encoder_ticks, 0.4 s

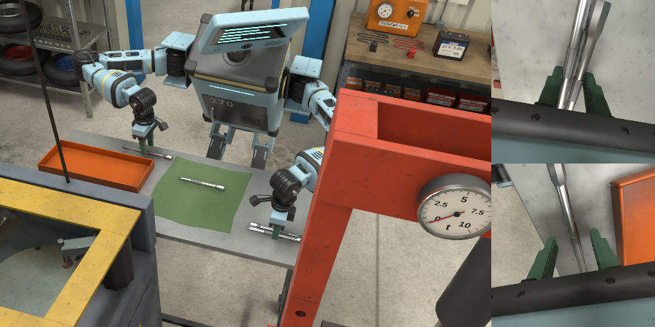R joints 123 65 -93 137 90 -89 -17, 367 -258 33, -1 0 -100, 100 -2 -1, 46. L joints 122 44 -95 83 91 -86 -49, 592 289 16, 0 0 -100, -100 -2 0, 30. Torso joints 336. Base. Camera 1513 352 1072, -74 -15 -65, -26 96 8
3448,2786,993,3604,3068,1038,1855,46,3441,2546,969,2996,3084,1072,1485,30,336,0,0,2048

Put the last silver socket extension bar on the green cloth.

3434,2781,951,3601,3022,1074,1858,46,3440,2545,969,2995,3083,1073,1485,0,336,0,0,2048
